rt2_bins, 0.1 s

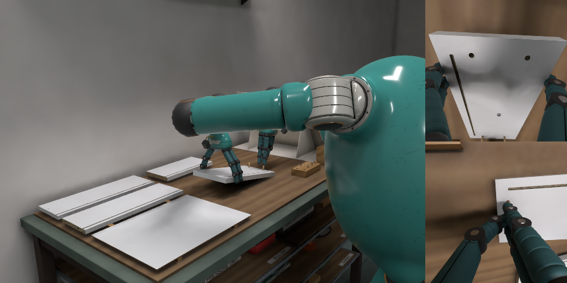R 514 -122 68, -1 19 -98, -10 98 19, 0, tips 0 16 142, 12 18 157, -12 19 157. L 503 128 69, 0 1 -100, 99 12 0, 126, tips 0 78 144, 12 -77 145, -12 -76 145. Base. Camera -387 979 480, 71 -66 -24, -68 -73 -3

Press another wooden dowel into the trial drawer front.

0 128 128 127 128 128 128 255 128 128 128 128 127 127 128 128 128 128 128 128 128 128 128 7 128 128 128 128 128 128 128 128 128 128 128 128
